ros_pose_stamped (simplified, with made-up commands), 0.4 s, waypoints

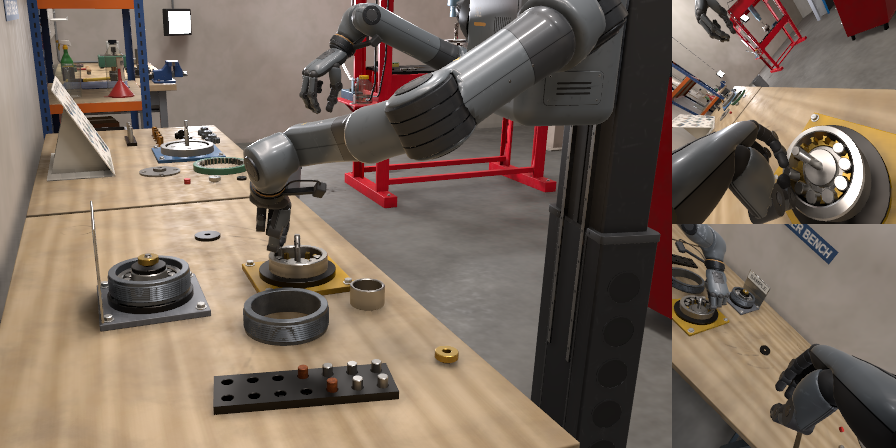R 356 -467 267, 0 -1 -100, 95 33 0, 17, tips 17 30 124, 25 63 125, 6 63 125, -13 40 67. L 501 -61 59, 10 -4 -99, 16 99 -2, 1, tips 17 -33 108, 25 -56 109, 6 -44 67, -13 -42 60. Camera 574 1158 492, -15 -94 -30, -99 15 0
right_pose: {position: {x: 0.3563, y: -0.4672, z: 0.2668}, orientation: {x: 0.581, y: 0.814, z: -0.003, w: 0.003}}
right_gripper: {position: 0.0166}
right_thumb: {thumb_x: 0.0168, thumb_y: 0.0299, thumb_z: 0.1236}
right_index: {index_x: 0.0250, index_y: 0.0635, index_z: 0.1248}
right_middle: {middle_x: 0.0056, middle_y: 0.0626, middle_z: 0.1250}
right_ring: {ring_x: -0.0131, ring_y: 0.0404, ring_z: 0.0668}
left_pose: {position: {x: 0.5010, y: -0.0612, z: 0.0590}, orientation: {x: 0.077, y: 0.995, z: -0.015, w: 0.053}}
left_gripper: {position: 0.0009}
left_thumb: {thumb_x: 0.0173, thumb_y: -0.0327, thumb_z: 0.1077}
left_index: {index_x: 0.0248, index_y: -0.0564, index_z: 0.1092}
left_middle: {middle_x: 0.0056, middle_y: -0.0440, middle_z: 0.0668}
left_ring: {ring_x: -0.0134, ring_y: -0.0416, ring_z: 0.0595}

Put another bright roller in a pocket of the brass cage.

right_pose: {position: {x: 0.3565, y: -0.4672, z: 0.2667}, orientation: {x: 0.581, y: 0.814, z: -0.002, w: 0.003}}
right_thumb: {thumb_x: 0.0175, thumb_y: 0.0302, thumb_z: 0.1236}
right_index: {index_x: 0.0247, index_y: 0.0631, index_z: 0.1248}
right_ring: {ring_x: -0.0133, ring_y: 0.0404, ring_z: 0.0669}
left_pose: {position: {x: 0.5019, y: -0.0612, z: 0.0520}, orientation: {x: 0.077, y: 0.997, z: -0.006, w: 0.005}}
left_gripper: {position: 0.0000}
left_thumb: {thumb_x: 0.0180, thumb_y: -0.0363, thumb_z: 0.1063}
left_index: {index_x: 0.0248, index_y: -0.0539, index_z: 0.1070}
left_middle: {middle_x: 0.0056, middle_y: -0.0440, middle_z: 0.0667}
left_ring: {ring_x: -0.0132, ring_y: -0.0416, ring_z: 0.0594}
